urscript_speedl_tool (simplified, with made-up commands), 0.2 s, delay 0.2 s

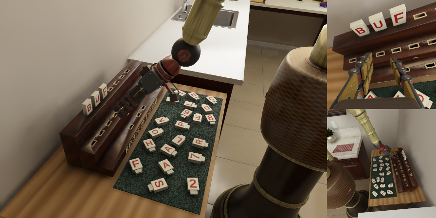R -104 486 655, -66 75 4, 37 28 89, 41. Camera 645, 3 60 80, 100 -5 0

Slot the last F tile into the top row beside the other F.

speedl(in_tool([-0.055, -0.026, 0.024, -0.12, -0.38, 0.30]), a=5)
rq_move(176)
